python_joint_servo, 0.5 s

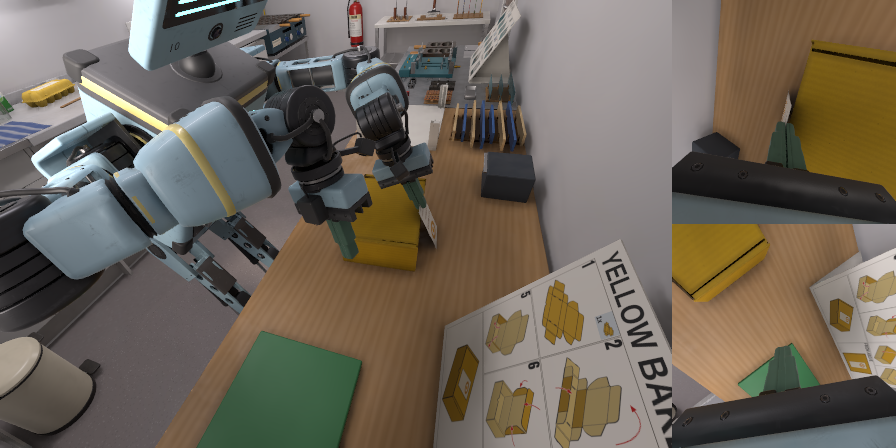R joints 141 49 -96 111 89 -92 -10, 524 -247 183, 29 -11 -95, 90 -31 31, 0. L joints 125 9 -92 83 70 -85 -10, 604 -5 105, 43 3 -90, -90 -7 -43, 0. Torso joints 380. Base. Camera 645 -554 533, -31 68 -67, 94 33 -9
right.servo_j([2.458, 0.848, -1.677, 1.932, 1.559, -1.607, -0.176])
right.gripper.move(0.000)
left.servo_j([2.175, 0.160, -1.607, 1.454, 1.228, -1.475, -0.181])
left.gripper.move(0.000)
torso.move(0.380)
base.move(0.000, 0.000, 0.000)

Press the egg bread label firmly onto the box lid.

right.servo_j([2.363, 0.769, -1.626, 1.769, 1.691, -1.507, -0.444])
left.servo_j([2.292, 0.194, -1.646, 1.717, 1.002, -1.529, 0.056])
torso.move(0.382)
